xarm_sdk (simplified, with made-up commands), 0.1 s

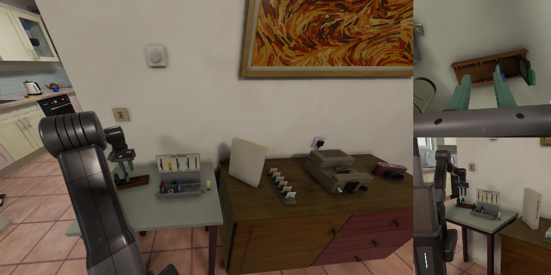R 646 -146 148, -1 0 -100, 55 83 0, 32. Base. Camera -101 -63 679, 64 -60 -47, -68 -73 0
arm.set_servo_cartesian([645.5, -145.7, 148.4, -179.7, -0.2, 146.4])
arm.set_gripper_position(245)
base.move(0.0, 0.0, 0.0)

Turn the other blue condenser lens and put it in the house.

arm.set_servo_cartesian([686.7, -131.1, 143.2, -180.2, -0.2, 152.9])
